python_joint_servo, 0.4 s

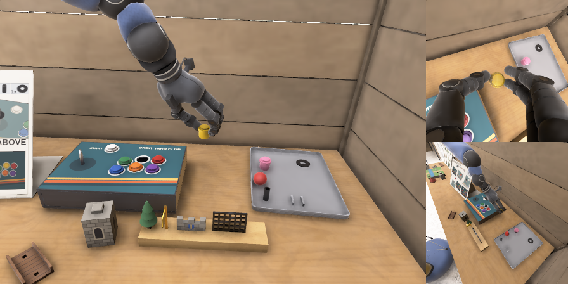R joints 91 12 110 115 41 -26 -48, 364 -912 138, 1 -56 -83, -93 -30 19, 28, tips 0 -25 177, 15 24 178, -15 26 178. Torso joints 795. Base. Camera -149 -472 443, 65 -60 -47, -67 -75 3
arm.servo_j([1.591, 0.218, 1.917, 1.999, 0.715, -0.458, -0.835])
arm.gripper.move(0.028)
arm.move_thumb(0.000, -0.025, 0.177)
arm.move_index(0.015, 0.024, 0.178)
arm.move_middle(-0.015, 0.026, 0.178)
torso.move(0.795)
base.move(0.000, 0.000, 0.000)

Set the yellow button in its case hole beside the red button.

arm.servo_j([1.606, 0.012, 1.957, 2.090, 0.623, -0.345, -0.590])
arm.gripper.move(0.025)
arm.move_thumb(0.000, -0.024, 0.177)
arm.move_middle(-0.015, 0.023, 0.178)
